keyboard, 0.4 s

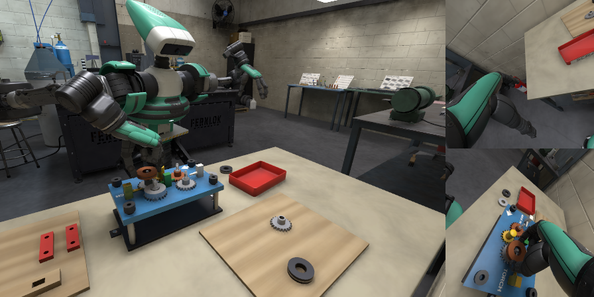R -181 250 481, 0 100 0, 86 0 51, 27, tips 15 18 125, 15 75 125, 6 43 66, -10 41 58, -21 40 53. L 134 131 1017, 1 100 0, -83 1 55, 96, tips 15 12 123, 21 -106 124, 4 -106 125, -13 -107 122, -28 -104 102. Base. Camera 383, 1 36 93, 100 -3 0

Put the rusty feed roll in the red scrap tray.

R> r16 x15 middle 0 1 -3 ring -1 1 0 little 0 1 -2
